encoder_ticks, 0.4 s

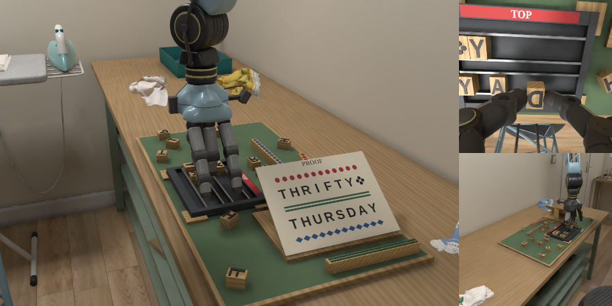R joints -11 73 18 126 48 -27 40, 404 189 80, 1 -4 -100, 35 -93 5, 18, tips 0 -22 176, 30 103 172, 0 19 178, -30 103 172. Torso joints 843. Camera 452 -630 484, 0 91 -41, 100 0 1
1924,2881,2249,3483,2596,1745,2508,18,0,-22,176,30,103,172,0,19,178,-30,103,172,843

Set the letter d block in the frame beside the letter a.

1938,2907,2252,3466,2573,1744,2511,3,0,-19,174,30,103,172,0,14,176,-30,103,172,843
